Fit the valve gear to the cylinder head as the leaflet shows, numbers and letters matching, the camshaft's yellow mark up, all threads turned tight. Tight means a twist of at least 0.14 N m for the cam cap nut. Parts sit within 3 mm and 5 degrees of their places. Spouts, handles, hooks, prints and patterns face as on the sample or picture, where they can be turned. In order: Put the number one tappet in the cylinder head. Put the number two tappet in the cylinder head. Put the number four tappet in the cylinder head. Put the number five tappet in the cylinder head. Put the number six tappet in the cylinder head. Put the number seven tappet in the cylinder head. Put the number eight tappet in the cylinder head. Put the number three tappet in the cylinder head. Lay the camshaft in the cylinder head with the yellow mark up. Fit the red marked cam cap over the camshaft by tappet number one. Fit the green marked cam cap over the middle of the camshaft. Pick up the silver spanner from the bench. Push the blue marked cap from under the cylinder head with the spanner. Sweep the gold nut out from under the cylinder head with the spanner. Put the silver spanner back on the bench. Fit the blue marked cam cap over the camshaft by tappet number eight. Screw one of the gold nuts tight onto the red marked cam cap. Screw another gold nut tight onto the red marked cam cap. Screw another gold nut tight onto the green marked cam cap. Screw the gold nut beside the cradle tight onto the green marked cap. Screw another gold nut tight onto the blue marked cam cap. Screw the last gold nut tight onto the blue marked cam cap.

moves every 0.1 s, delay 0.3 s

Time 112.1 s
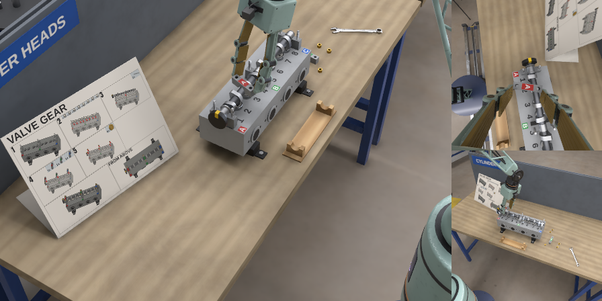C547 R509795593482596480430501572073e588639546

R484508492498490503500
R491509495499494503500
R496508498
R499504499
R500501500
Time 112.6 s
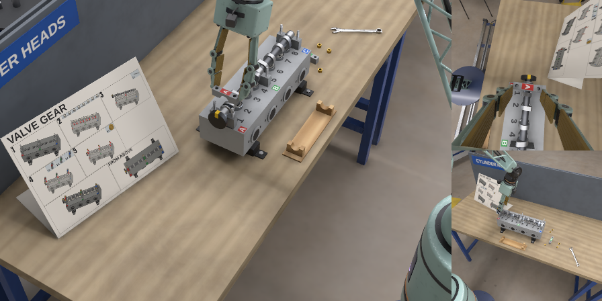C547 R498798587484595473415501552073e580644549

hold
hold
R500502500
R501503500
R501504500
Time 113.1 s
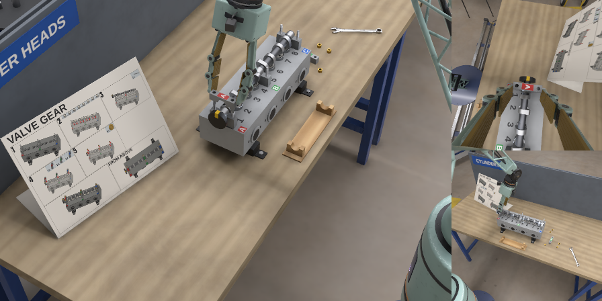C547 R498799586483595472414500551073e580644549

R501503500
R500504500
R500506500
R500508500
R500511500
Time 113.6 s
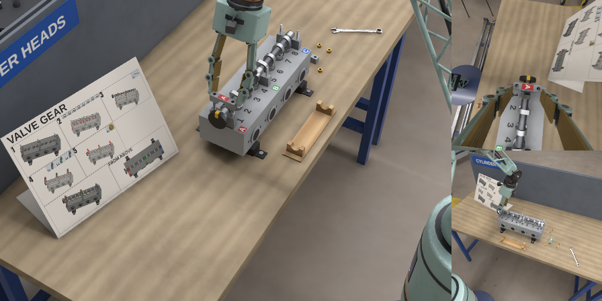C547 R498801586483595472414500551073e579645550

R500512500
R500512500500500500500
R500510500
R500508500
R500504500
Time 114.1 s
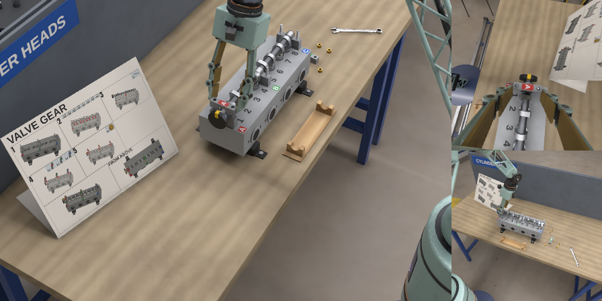C547 R498807586483595472414500551073e576647552

R500501500
hold
hold
R500500500500500500511
R500499500
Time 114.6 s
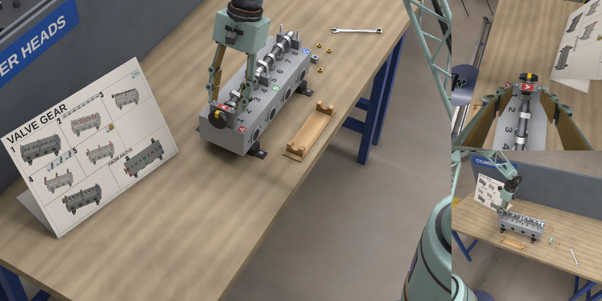C547 R498809586483595472414500551073e576648553

hold
R500499500
hold
hold
hold
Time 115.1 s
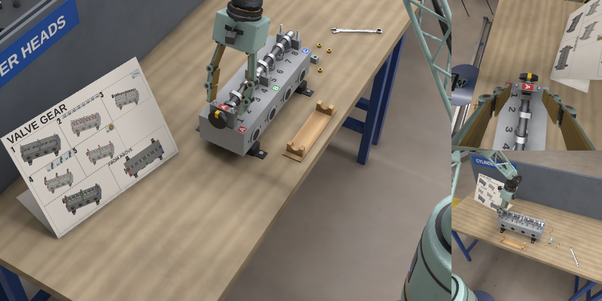C547 R498809586483595472414500551085e576648553

hold
R500495500
R500488500
R501479500
R501473502500500500511
R506474510
R512480518501500499500
R520489530502501498500
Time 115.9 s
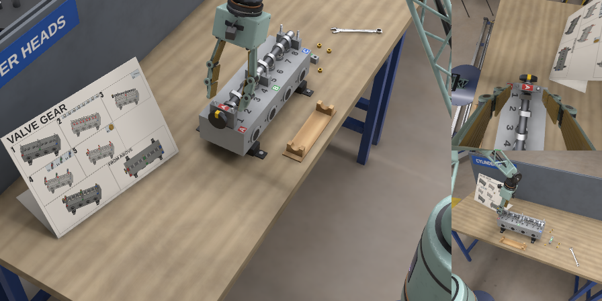C547 R498802586483595472414500552085e579644549

R526495538503502497500
R529501544503502497500
R530502545504501497500
R530503546504501496500
R530503546504502496500
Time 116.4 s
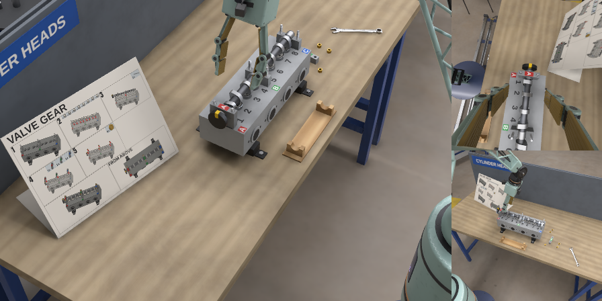C547 R508794601485596476415500553096e586643554

R530503546505502496500
R531502545505502496500
R530502545505502496500
R531503547506501496500
R531502546506501497500
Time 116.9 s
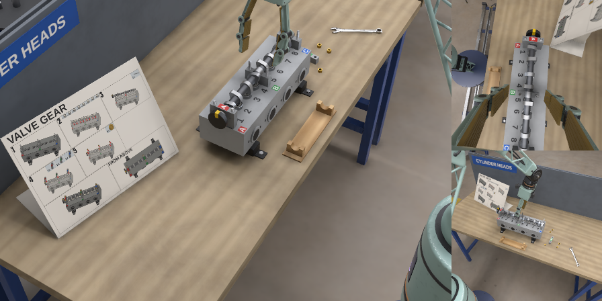C547 R524795625489598482417501556096e592646564

R530503546506502497500
R530503546505502496500
R529504545505502496500
R528510542506502497500
R526519538505501497500
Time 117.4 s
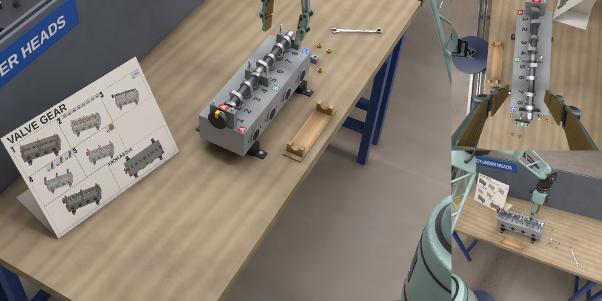C547 R541796650493599489419501558096e597650575

R521530533505501497500
R518540528
R515545524504501498500
R515547523504501498500
R513547520504501498500
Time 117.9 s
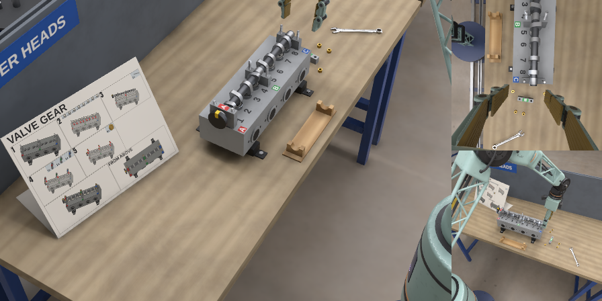C547 R554806671497600495420501560096e599659588

R512546518504501499500
R508542513
R506536508
R502525504
R500516501
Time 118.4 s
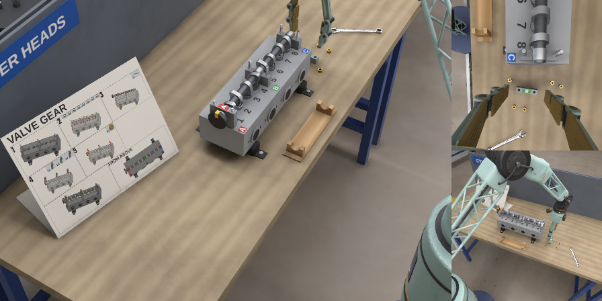C547 R562831682500600498421501562096e598672601

R500507499
hold
hold
hold
R499506500
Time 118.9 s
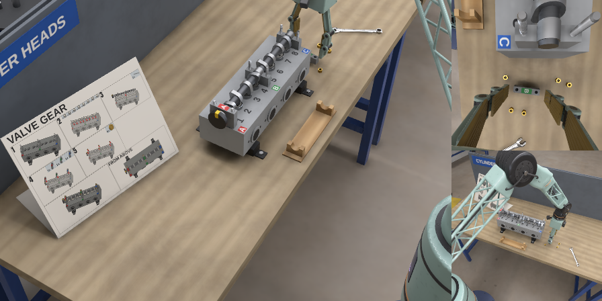C547 R563841683500600499421500562096e597676604

R499512500
R500515500
R500512499501500500460
R500507500501500500460
R500503500500500500460
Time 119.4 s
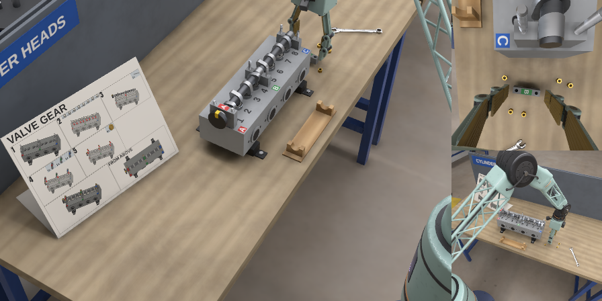C547 R563843683500600500421500562096e596677605

R500501500500500500460
R500500500500500500490
R500500500500500500490
R500501500500500500490
hold
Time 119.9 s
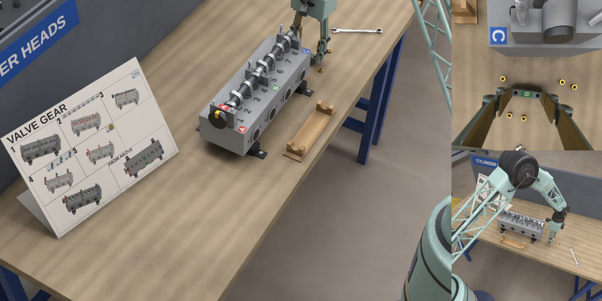C547 R563847683500600500421500562074e596679607

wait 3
R500496500
R500490500
R499479499
R498470497
R495462493
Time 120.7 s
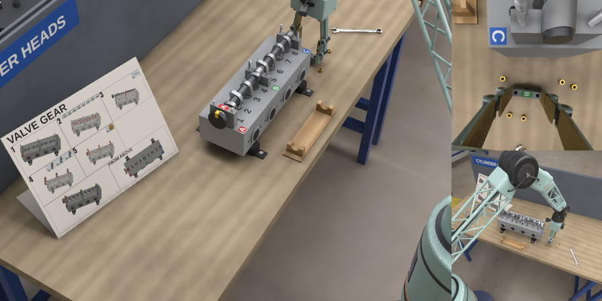C547 R563846683500600500421500562073e596678606

R492457489
R490454485499499499500
R488453483
R487454482499499500500
R487454482499498500500
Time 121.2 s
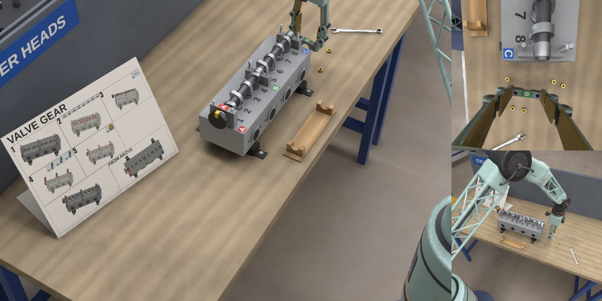C547 R560827680500600501421499562073e598665594

R487456481
R485459479498499500500
R481468474498498500500
R477478468
R473488462499498500500
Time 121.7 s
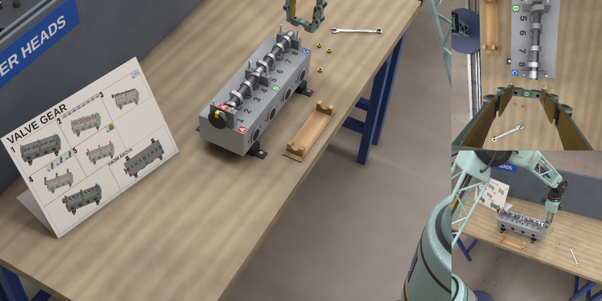C547 R553802670500600502420499560073e599652579

R471493459499497500500
R470495458499497500500
R470496458498497500500
R470496458498497500500
R471497459498498501500
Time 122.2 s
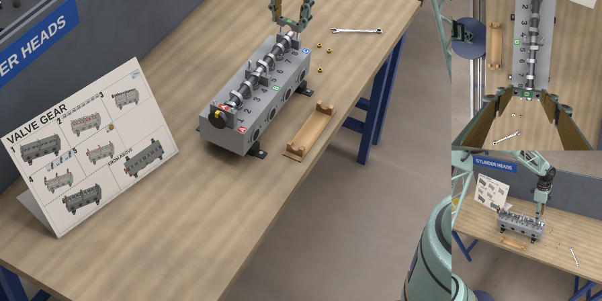C547 R539793650500600502417499556073e594645564

R473499461498498501500
R476503466499498501500
R482511476499498501500
R490517486
R496517495
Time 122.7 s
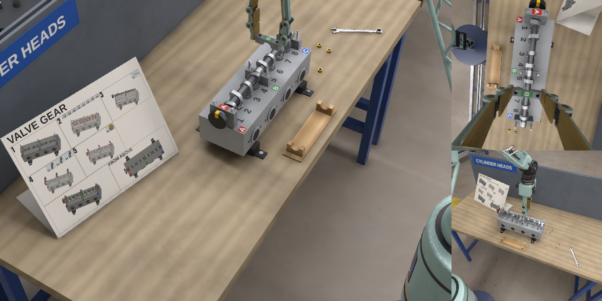C547 R523791628501600501415500552073e588642553

R500513500
R501506501
hold
R500499500500500500500
R500500500
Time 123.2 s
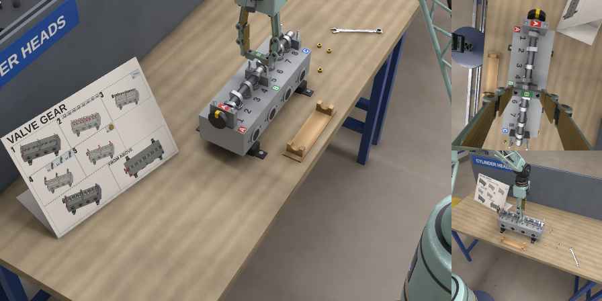C547 R519798623500600500414500551073e585644554

R500501500
R500503499
R500506499
R500507500
R500507500
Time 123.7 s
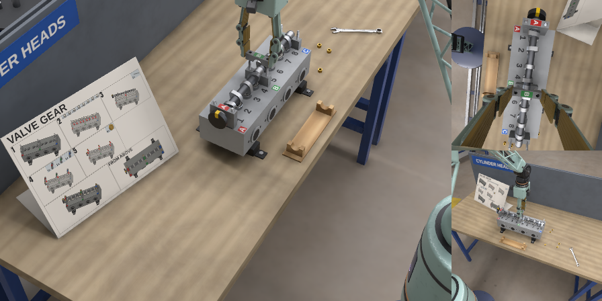C547 R520799623500600500414500551073e585644554

R500508500
R500510500
R500512500
R500512500
R500510500
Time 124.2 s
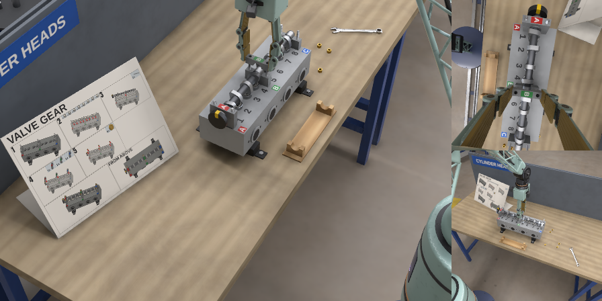C547 R520803623500600500414500551073e583646556

R500508500
R500505500
hold
hold
R500501500500500500511
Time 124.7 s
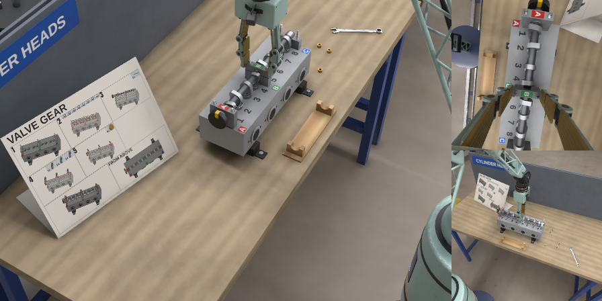C547 R520809623500600500414500551073e581647558

R500500500
hold
hold
hold
hold
hold
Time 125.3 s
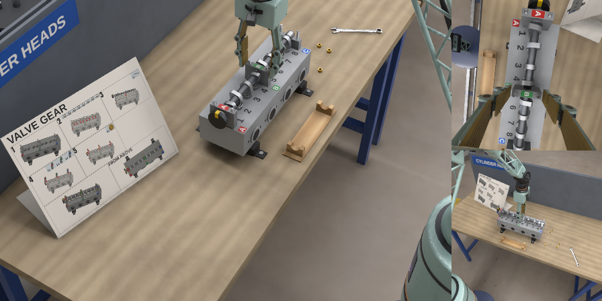C547 R520809623500600500414500551085e581647558

R500494500
R500489500
R501482499500501501500
R502479499500503502460
R504481498500507505460
R504487498499510508460
R506493497498513510460
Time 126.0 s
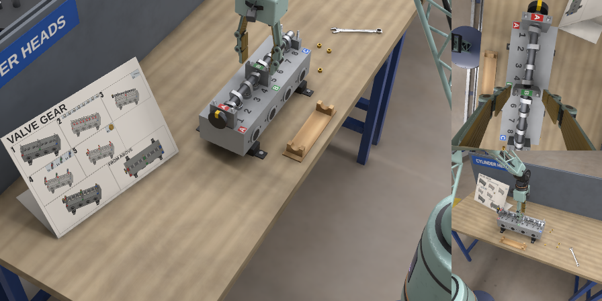C547 R520803623499600500415499552085e585644554

R506497496498515511460
R507499496498515511460
R507500496497515511461
R507499496496515511500
R507499496495514511500
